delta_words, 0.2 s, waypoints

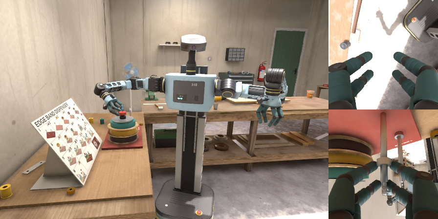R -288 356 1257, 70 61 -38, 48 0 88, 18, tips 19 -16 131, 19 18 131, -19 10 129, -19 -11 129. L 506 297 903, 0 100 0, -42 0 91, 34, tips 19 25 131, 19 -26 131, -19 -26 131, -19 25 131. Base. Camera 1322, 0 26 97, 100 -2 0

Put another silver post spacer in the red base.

R down 47 away 1 tipaway 0 close 15t500507498i500488496m500496499r500503499 L right 0t500499500i500500500m500500500r500500500 B500500500
